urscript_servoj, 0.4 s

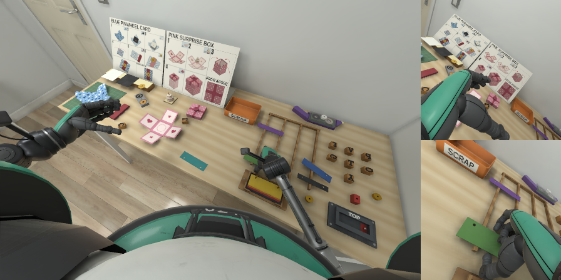R joints -13 15 -19 111 -15 -62 54, 388 -168 7, 6 11 -99, 92 -38 1, 31, tips 15 16 108, 16 79 108, 6 43 74, -10 41 66, -21 39 59. L joints -32 14 43 130 91 -57 21, 349 321 285, 43 -84 -34, -90 -44 -4, 96, tips 15 12 123, 21 -106 124, 4 -106 125, -13 -107 122, -28 -104 102. Torso joints 372. Base. Camera 80 8 618, 55 7 -84, 12 -99 0
servoj([-0.2347, 0.2661, -0.3353, 1.9424, -0.2665, -1.0839, 0.9362]) # right
rq_move(173) # right
set_thumb([0.015, 0.016, 0.108]) # right
set_index([0.016, 0.079, 0.108]) # right
set_middle([0.006, 0.043, 0.074]) # right
set_ring([-0.010, 0.041, 0.066]) # right
set_little([-0.021, 0.039, 0.059]) # right
servoj([-0.5572, 0.2362, 0.7499, 2.2736, 1.5828, -0.9888, 0.3605]) # left
rq_move(0) # left
set_thumb([0.015, 0.012, 0.123]) # left
set_index([0.021, -0.106, 0.124]) # left
set_middle([0.004, -0.106, 0.125]) # left
set_ring([-0.013, -0.107, 0.122]) # left
set_little([-0.028, -0.104, 0.102]) # left
set_torso([0.372])
set_base([0.000, 0.000, 0.0000])

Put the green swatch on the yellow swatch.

servoj([-0.2340, 0.2657, -0.3356, 1.9410, -0.2671, -1.0838, 0.9365]) # right
rq_move(198) # right
set_thumb([0.016, 0.023, 0.105]) # right
set_index([0.017, 0.071, 0.107]) # right
set_middle([0.006, 0.043, 0.072]) # right
set_ring([-0.010, 0.041, 0.064]) # right
set_little([-0.021, 0.039, 0.057]) # right
